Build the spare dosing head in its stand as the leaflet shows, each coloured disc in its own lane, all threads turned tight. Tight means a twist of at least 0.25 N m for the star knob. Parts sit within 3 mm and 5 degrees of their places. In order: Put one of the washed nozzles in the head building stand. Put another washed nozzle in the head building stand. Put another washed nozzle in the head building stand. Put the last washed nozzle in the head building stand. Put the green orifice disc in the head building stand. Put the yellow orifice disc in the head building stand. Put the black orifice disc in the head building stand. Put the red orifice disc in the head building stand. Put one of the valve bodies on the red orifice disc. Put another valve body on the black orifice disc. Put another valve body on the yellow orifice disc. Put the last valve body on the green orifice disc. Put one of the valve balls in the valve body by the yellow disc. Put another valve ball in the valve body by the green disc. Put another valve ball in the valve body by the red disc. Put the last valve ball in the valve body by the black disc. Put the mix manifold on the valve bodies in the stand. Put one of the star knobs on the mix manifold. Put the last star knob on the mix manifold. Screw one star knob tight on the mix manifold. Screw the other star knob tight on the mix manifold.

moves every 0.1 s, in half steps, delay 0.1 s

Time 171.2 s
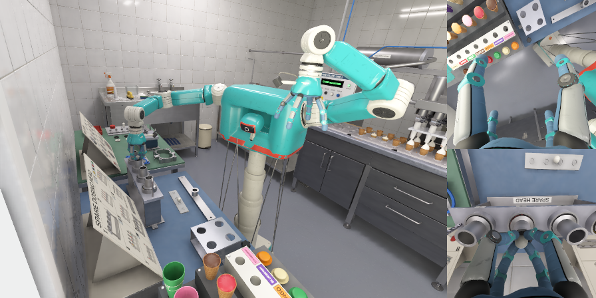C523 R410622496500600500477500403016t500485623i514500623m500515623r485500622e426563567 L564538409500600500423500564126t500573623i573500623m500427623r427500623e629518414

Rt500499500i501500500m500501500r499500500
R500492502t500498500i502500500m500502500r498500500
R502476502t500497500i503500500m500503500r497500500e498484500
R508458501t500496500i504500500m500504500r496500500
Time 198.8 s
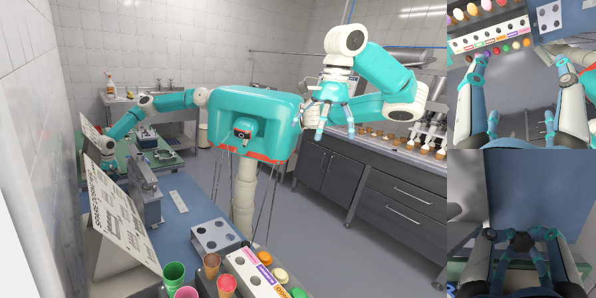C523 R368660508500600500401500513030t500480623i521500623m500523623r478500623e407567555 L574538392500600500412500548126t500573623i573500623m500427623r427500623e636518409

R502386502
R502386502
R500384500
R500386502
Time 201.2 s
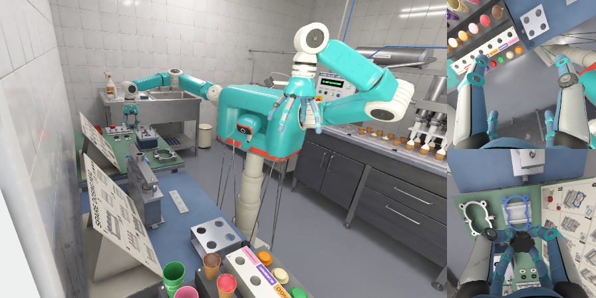C523 R382605563500600500406500535030t500480623i521500623m500523623r478500623e434537606 L556538403500600500425500566126t500573623i573500623m500427623r427500623e622518405

hold
R495500495 L497500496
hold
R503494495 L508498499
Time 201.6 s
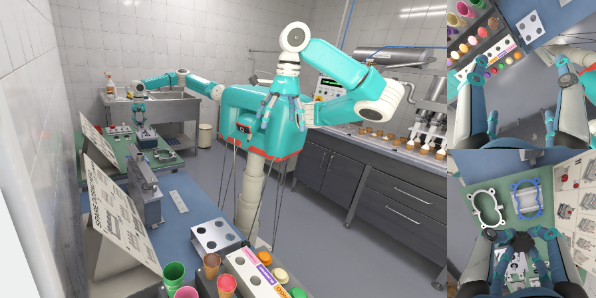C523 R386605576500600500409500542030t500480623i521500623m500523623r478500623e444538619 L547538404500600500430500572126t500573623i573500623m500427623r427500623e613518402

hold
hold
hold
hold
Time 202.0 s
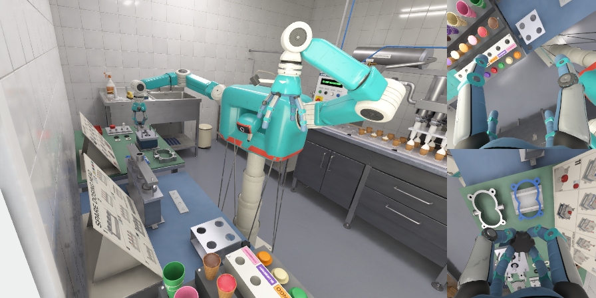C523 R386605576500600500409500542030t500480623i521500623m500523623r478500623e444538619 L548538405500600500430500572126t500573623i573500623m500427623r427500623e613518402

hold
L503496504
R502496500500498500500 B500500500
R501492494500484500500
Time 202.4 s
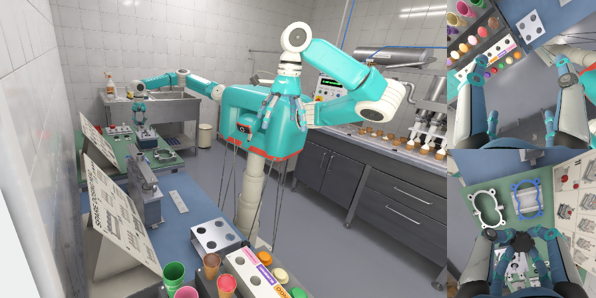C523 R387604576500600500409500541030t500480623i521500623m500523623r478500623e443538619 L548538405500600500430500572126t500573623i573500623m500427623r427500623e613518402

R500488488500466500500
R503486481500446500500
R506486477500432500500
R505490473500424500500
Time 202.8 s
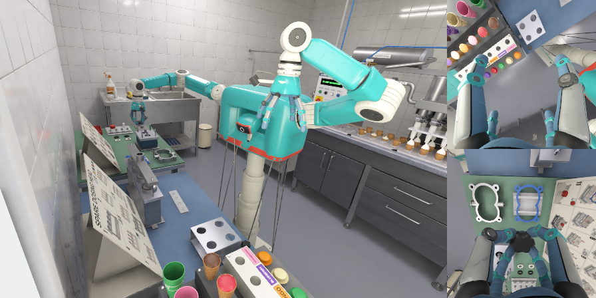C523 R387602573500600500401500512030t500480623i521500623m500523623r478500623e443538618 L548538405500600500430500572126t500573623i573500623m500427623r427500623e613518402

R503492469500420502500
R503492469500418502500
R505492471500418500500
R505492471500418500500 L502498502
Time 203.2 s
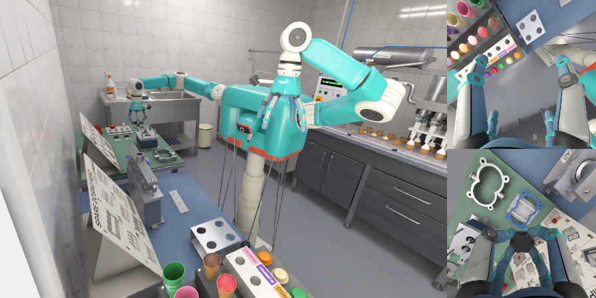C523 R387601566500600500415500448030t500480623i521500623m500523623r478500623e440542615 L548538405500600500430500572126t500573623i573500623m500427623r427500623e613518402

R505494471500418502500
R505494471500420502500
R503494471500420500500
R503494471500418500500t500512495i481499491m499482491r520499490
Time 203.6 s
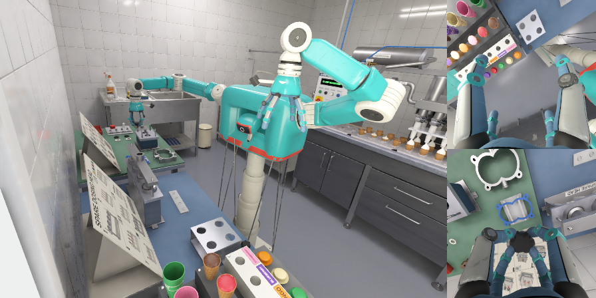C523 R388600559500600500460500408030t500480623i521500623m500523623r478500623e438545612 L548538405500600500430500572126t500573623i573500623m500427623r427500623e613518402

R505494469500418500500e491504481
R505494471500418500500
R505494471500418502500
R503494471500418502500
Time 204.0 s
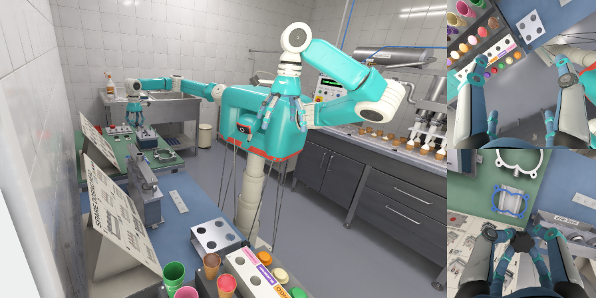C523 R389600552500600500521500402030t500480623i521500623m500523622r479500623e435546607 L548538405500600500430500572126t500573623i573500623m500427623r427500623e613518402

R503494471500420500500
R505496471500420500500
R505496471498418502500
R503496471498418502500
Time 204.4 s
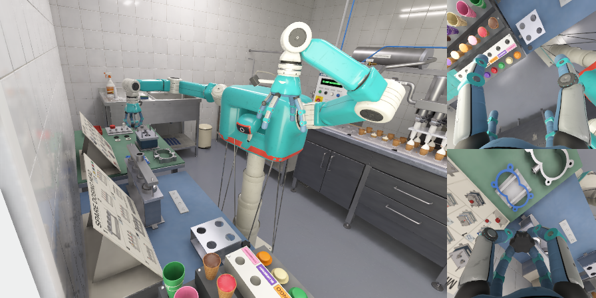C523 R389599546500600500568500427030t500480623i521500623m500523622r479500623e434548604 L548538405500600500430500572126t500573623i573500623m500427623r427500623e613518402

R503496471500418500500
R505496471500418500500
R505496471500420502500
R505496471500420502500
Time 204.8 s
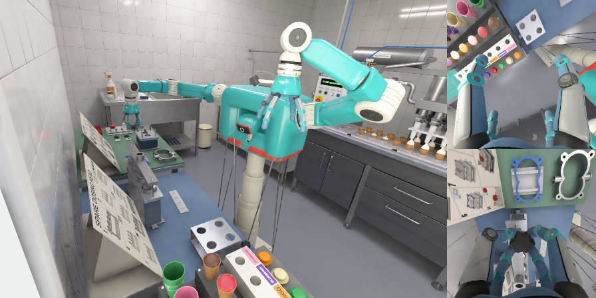C523 R390599540500600500598500480030t500480623i521500623m500523622r479500623e432550599 L548538405500600500430500572126t500573623i573500623m500427623r427500623e613518402

R503496471500418502500
R503498471500418500500e494500477
R505500471500420500500
R505502473500426502500
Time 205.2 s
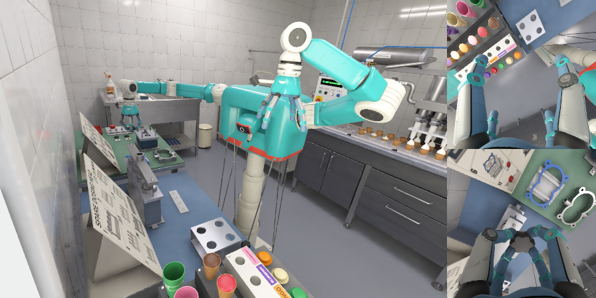C523 R390599533500600500592500539030t500480623i521500623m500523622r479500623e430552594 L548538405500600500430500572126t500573623i573500623m500427623r427500623e613518402

R504506477500438502500
R501514486500460500500
R501520496500480500500i481499491m499482492r519499490
R502516500498492500500i481499491m499482492r519499490
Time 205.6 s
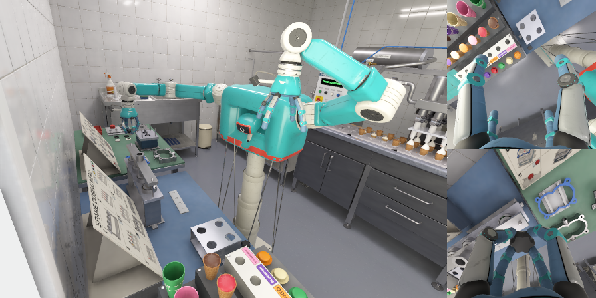C523 R390602528500600500570500571030t500480623i521500623m500523622r479500623e429553589 L548538405500600500430500572126t500573623i573500623m500427623r427500623e613518402

R502508502i481499491m499482492r519499490
R502502502500500500500i481499491m499482492r519499491
Ri481499491m499482492r519499491
R500498500i481499491m499482492r519499491
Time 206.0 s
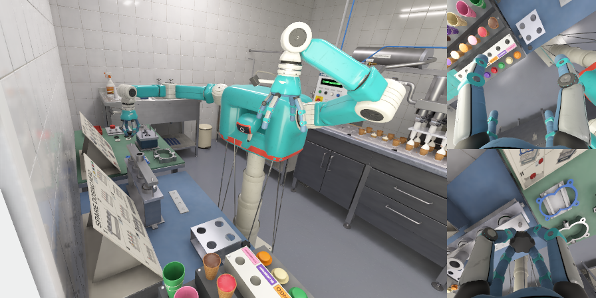C523 R390604528500600500568500573030t500480623i521500623m500523622r479500623e429554590 L548538405500600500430500572126t500573623i573500623m500427623r427500623e613518402

Ri481499491m499482492r519499491
Ri481499491m499482492r519499491
Ri481498491m499482492r519498491
R502500502i481498491m499482492r519498491
R502514498i481498491m499482492r519498491
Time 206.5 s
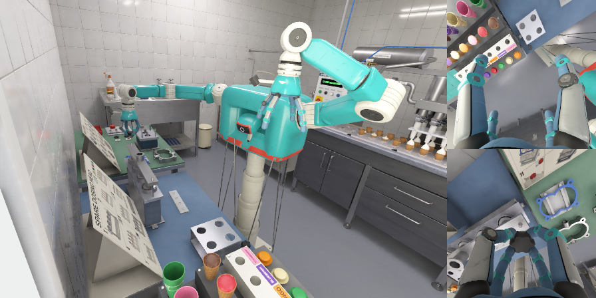C523 R390604528500600500569500573030t500480623i521500623m500523622r479500623e429555589 L548538405500600500430500572126t500573623i573500623m500427623r427500623e613518402

R501528494i481498491m499482492r519498491
R499532494i481498491m499482492r519498491
R500526498i481498491m499482492r519498491
R502518500t500513494i481498491m499482492r519498491
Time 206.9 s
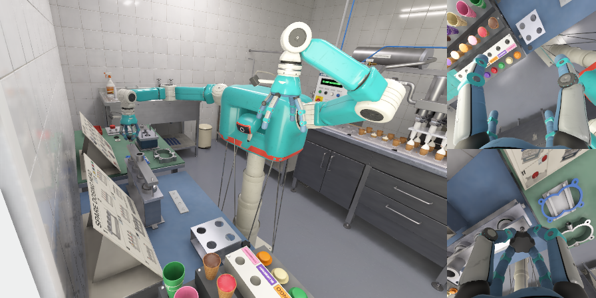C523 R390611527500600500569500573030t500480623i521500623m500523622r479500623e429558588 L548538405500600500430500572126t500573623i573500623m500427623r427500623e613518402

R502512502i481498491m499482492r519498491
R500506502i481498491m499482492r519498491
Ri481498491m499482492r519498491
Ri481498491m499482492r519498491
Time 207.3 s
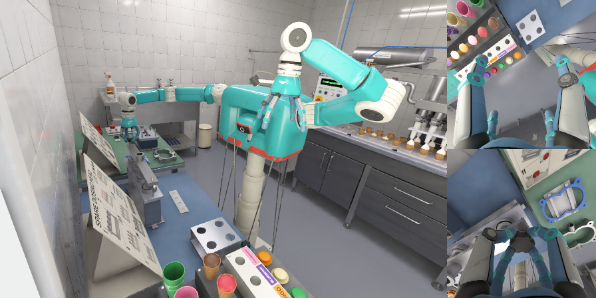C523 R390613527500600500569500573030t500480623i521500623m500523622r479500623e429559588 L548538405500600500430500572126t500573623i573500623m500427623r427500623e613518402

Ri481498491m499482492r519498491
R502498502i481498491m499482492r519498491
R502502502i481498491m499482492r519498491
R503504504500510500500i481498491m499482492r519498491
R503502504500548500500i481498491m499482492r519498491
R501498504500588500500i481498491m499483492r519498491
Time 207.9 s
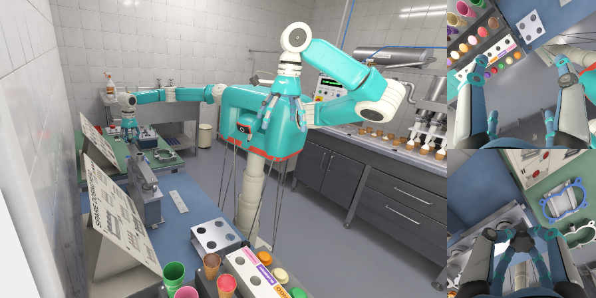C523 R390614527500600500571500571030t500480623i521500623m500523622r479500623e429559588 L548538405500600500430500572126t500573623i573500623m500427623r427500623e613518402

R503498504500606498500i481498490m499483492r519498490
R503498504500610498500i481498490m499483492r520498490e500500500
R503498504500610498500i481498491m499483492r520498490
R502496502500610498500i481498491m499483492r520498490
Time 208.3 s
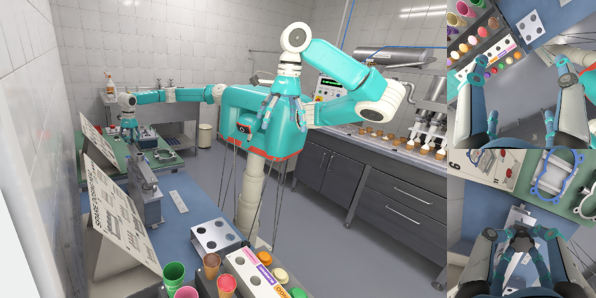C523 R390614527500600500600500496030t500480623i521500623m500523622r478500623e429560589 L548538405500600500430500572126t500573623i573500623m500427623r427500623e613518402

R502496502500610498500i481498491m499483492r520498490
R504496501500610500500i481498491m499483492r520498490
R504496501500610500500i481498491m499482492r520498490
R502496500500610498500i481498491m499483492r520498490
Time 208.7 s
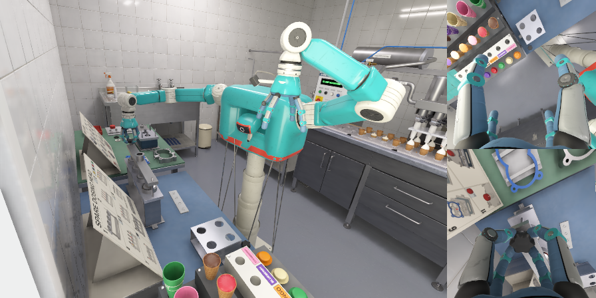C523 R390614528500600500565500424030t500480623i521500623m500523622r478500623e429561589 L548538405500600500430500572126t500573623i573500623m500427623r427500623e613518402

R502496500500610498500i481498491m499483492r520498490
R502496500500610500500i481498491m499483492r519498490e500498500
R502496500500610500500i481498491m499482492r519498490
R502496500498610500500i481498491m499483492r520498490
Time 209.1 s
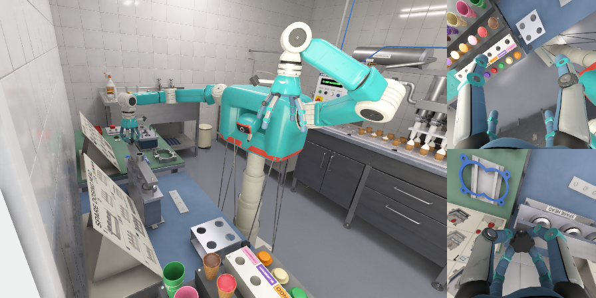C523 R390614528500600501489501401030t500480623i521500623m500523622r478500623e429561588 L548538405500600500430500572126t500573623i573500623m500427623r427500623e613518402

R500496500498610500500i481497491m499483492r519498490
R500496500500610498500i481497491m499483492r519497490
R500496500500610498500i481497491m499483492r519497490
R500496500500610500500i481497491m499483492r519497491
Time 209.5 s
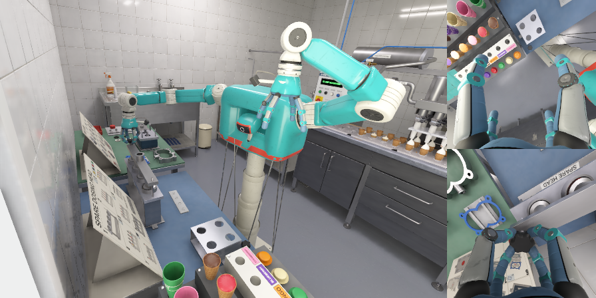C523 R391614528500600500426501433030t500480623i521500623m500523622r479500623e430563588 L548538405500600500430500572126t500573623i573500623m500427623r427500623e613518402

R500496500500610500500i481497491m499483492r519497491
R498496500500610500500i481497491m499483492r519497491e500502498
R498496502500610500500i481497491m499483492r519497490
R498496502500612500500i481497491m499483492r519497490
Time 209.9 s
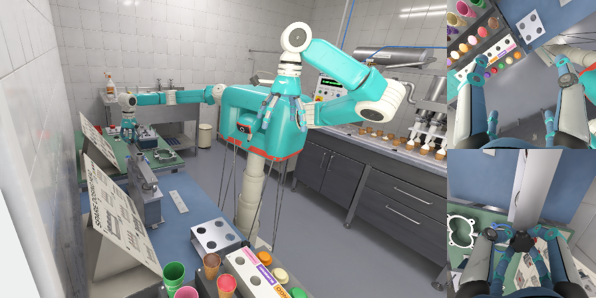C523 R391614527501600500402501519030t500480623i521500623m500523622r478500623e430564588 L549538405500600500430500572126t500573623i573500623m500427623r427500623e613518402

R498496502500610500500i481497491m499483492r519497490
R498496502500610500500i481497491m499483492r519497490
R499496504500610500500i481497491m499483493r519497491
R499496504500612500500i481497491m499483493r520497491e500502500
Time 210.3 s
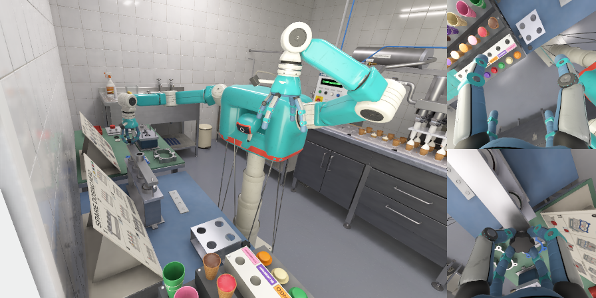C523 R391614527500600500438500579030t500480623i521500623m500523622r478500623e430566588 L548538405500600500430500572126t500573623i573500623m500427623r427500623e613518402

R499496504502610500500i481497491m499483493r520497491
R501496504502602500500i481497491m499483492r520497490
R501496504500564500500i481497491m499483492r520497490
R501496504500524500500i481497491m499483492r520497490
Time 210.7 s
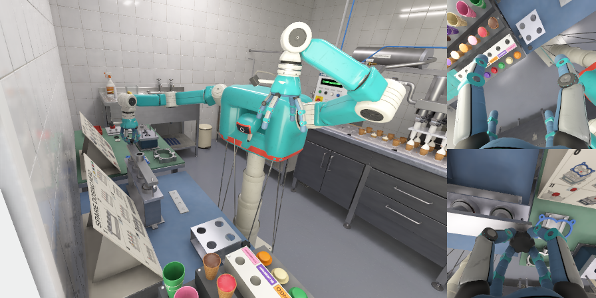C523 R390614527500600500520500598030t500480623i521500623m500523622r478500623e430567587 L548538404500600500430500572126t500573623i573500623m500427623r427500623e613518402

Ri481497491m499483492r520497490
R501496504500500500500i481497491m499483492r520497490
Rt500510496i486498494m499487495r515498493 L503500504500502500500t500496500i496500500m500504500r504500500
Rt500503498i495499498m500495498r505499498 L501516508500510500500t500488500i488500500m500512500r512500500e508500501
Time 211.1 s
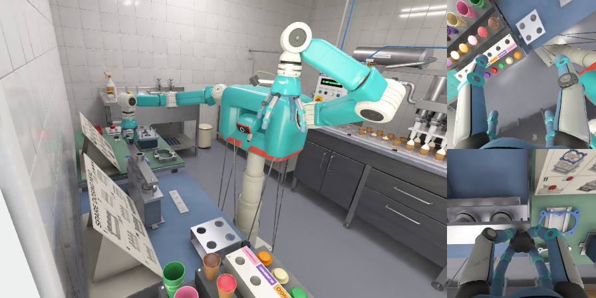C523 R390614527500600500525500597030t500480623i521500623m500523622r478500623e430568587 L548538404500600500430500572126t500573623i573500623m500427623r427500623e613518402

R501494504t500499500i501500500m500501500r499500500 L500538512500518500500t500488500i488500500m500512500r512500500e517500503
Rt500498500i502500500m500502500r498500500 L499566516500528500500t500490500i489500500m500511500r511500500e523502504
R501492504t500497500i503500500m500503500r497500500 L497588519500534500500t500493500i489500500m500511500r511500500e522516498
R503478504t500496500i504500500m500504500r496500500 L498600521500536500500t500495500i489500500m500511500r511500500e517528493
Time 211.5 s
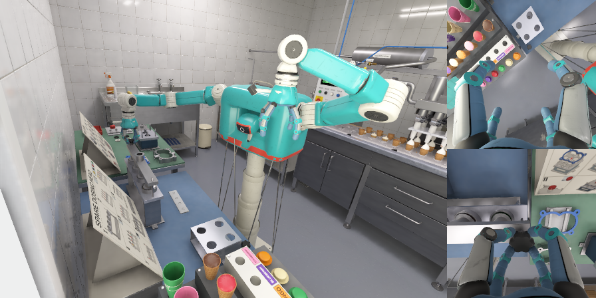C523 R390614527500600500525500597034t500477623i523500623m500524623r476500623e430567587 L548547406500600500440500580107t500560623i560500623m500440623r440500623e616518402

R504464501500498500500t500488500i511500500m500511501r489500500 L497606519500538500500t500495500i489500500m500511500r511500500
R517462495500490500500m500508501r491500500 L497606519500538502500t500495500i489500500m500511500r511500500
R537466489500482500500t500492500 L498606521500538502500t500493500i489500500m500511500r511500500
R560470483500470500500t500498500 L498606521500538500500t500492500i496500500m500504500r504500500
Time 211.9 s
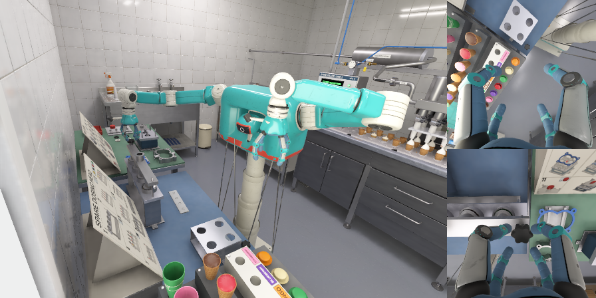C523 R392609527500600500522500598051t500467623i531500623m500532623r468500623e430565588 L547570410500600500465500594089t500554624i548500623m500452623r452500623e619525400

R579474478500460500500m500501500 L498606521500538500500t500491500i495500500m500505500r505500500
R589478474500454500500 L498606521500538500500t500491500
R592482471500452500500m500501500 L498606521500536500500t500500499i492500499m500508499r508500499
R590484472500452500500e497486492 L497606519500536500500t500490498i480500495m500520495r520500495
